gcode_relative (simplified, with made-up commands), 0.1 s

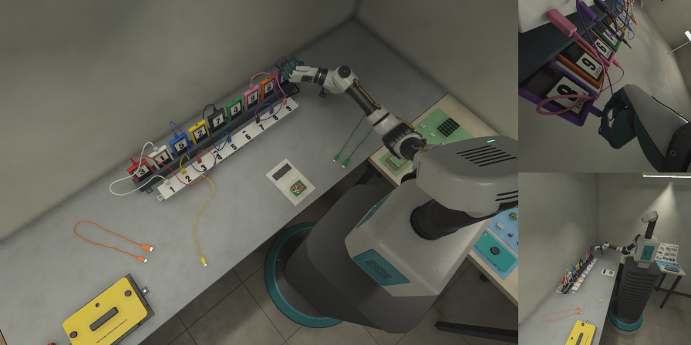R 654 -353 193, 98 -20 5, 19 98 4, 0, tips 16 39 107, 19 52 109, 7 45 65, -10 42 58, -21 41 52. Base. Camera 131 328 1143, 26 -27 -93, -71 -70 1

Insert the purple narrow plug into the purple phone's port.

G91 G1 X-0.9 Y0.4 Z-2.3
M100 (thumb) 0.6 0.3 -1.0
